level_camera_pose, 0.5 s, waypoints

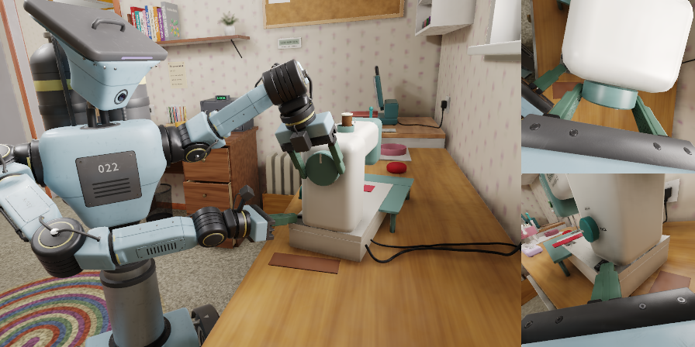R 57 368 791, 91 13 40, 41 0 -91, 0. L 120 226 723, 37 91 19, 84 -24 -49, 76. Camera 1210, -2 30 95, 100 5 0
R514592448591513540541500409000 L530556431537591519584476451076

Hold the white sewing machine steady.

R514594447590515540541500409000 L530556431558581507575450457060
